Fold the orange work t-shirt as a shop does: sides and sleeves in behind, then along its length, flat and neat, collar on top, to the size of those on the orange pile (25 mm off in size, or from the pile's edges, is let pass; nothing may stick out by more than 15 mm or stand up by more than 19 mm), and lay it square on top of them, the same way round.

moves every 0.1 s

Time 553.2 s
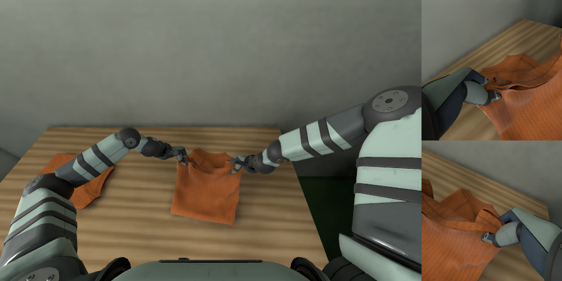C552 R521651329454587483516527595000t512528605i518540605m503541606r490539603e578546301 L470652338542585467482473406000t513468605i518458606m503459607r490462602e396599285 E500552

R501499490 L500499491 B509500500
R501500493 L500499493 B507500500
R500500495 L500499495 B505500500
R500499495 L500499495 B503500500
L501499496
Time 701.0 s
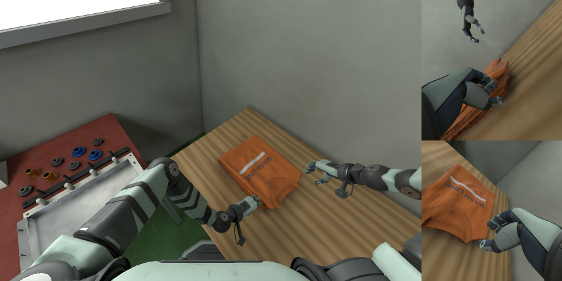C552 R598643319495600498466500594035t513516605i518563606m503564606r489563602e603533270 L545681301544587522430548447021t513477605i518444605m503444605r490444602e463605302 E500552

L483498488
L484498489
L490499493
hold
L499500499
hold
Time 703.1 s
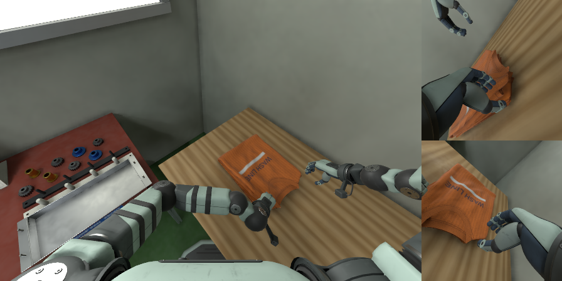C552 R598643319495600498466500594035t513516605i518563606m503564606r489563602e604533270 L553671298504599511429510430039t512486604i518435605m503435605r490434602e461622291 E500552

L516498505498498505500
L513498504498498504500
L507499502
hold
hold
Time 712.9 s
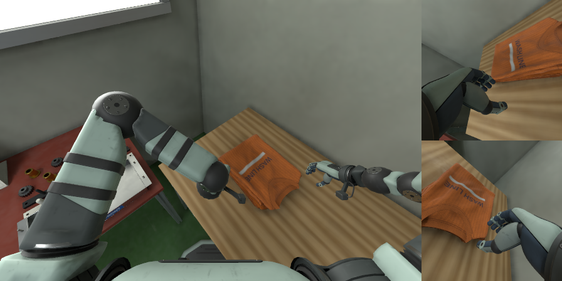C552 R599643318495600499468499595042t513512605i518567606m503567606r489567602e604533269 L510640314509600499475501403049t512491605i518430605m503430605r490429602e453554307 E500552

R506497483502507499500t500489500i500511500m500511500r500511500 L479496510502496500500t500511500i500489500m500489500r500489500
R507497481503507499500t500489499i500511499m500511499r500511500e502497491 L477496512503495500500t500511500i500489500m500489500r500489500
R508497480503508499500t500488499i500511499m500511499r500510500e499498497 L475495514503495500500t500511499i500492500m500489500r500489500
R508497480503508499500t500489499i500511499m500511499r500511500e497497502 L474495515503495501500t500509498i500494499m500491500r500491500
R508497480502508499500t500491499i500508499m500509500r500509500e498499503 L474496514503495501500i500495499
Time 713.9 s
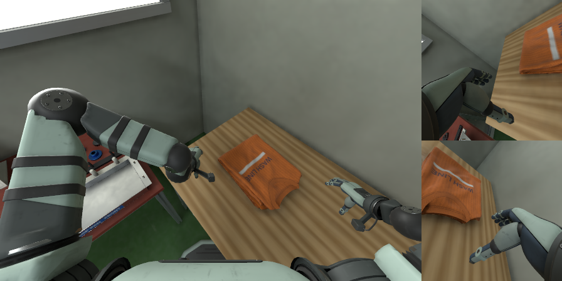C552 R608640299499599510496490599081t513490603i518589604m503590605r489590602e605531265 L485636329507599510491510401081t512511603i518411604m503411605r490410603e429551305 E500552

R507497483502507500500e504504499 L478496511502495500500
R506498485502506499500 L482496510502496500500
R504498488502505499500 L485497508502498500500
R502499492 L491498504
hold
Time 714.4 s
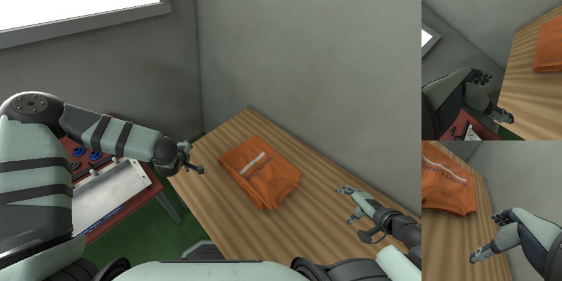C552 R612639292501599514507486599081t513490603i518589604m503590605r489590602e608533263 L475634335506599514498514401081t512511603i518411604m503411605r490410603e420551302 E500552

hold
hold
hold
hold
hold
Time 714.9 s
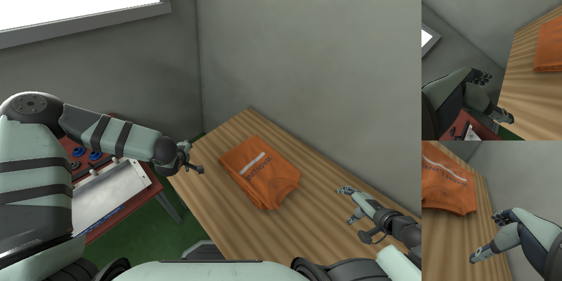C552 R612640292501599514507486599081t513490603i518589604m503590605r489590602e608533263 L475634335506599514498514401081t512511603i518411604m503411605r490410603e420551302 E500552

hold
hold
hold
hold
hold
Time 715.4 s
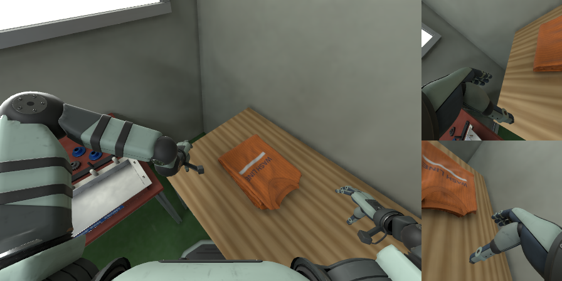C552 R612640292501599514507486599081t513490603i518589604m503590605r489590602e608533263 L475634335506599514498514401081t512511603i518411604m503411605r490410603e421551302 E500552

hold
hold
hold
hold
hold
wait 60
done
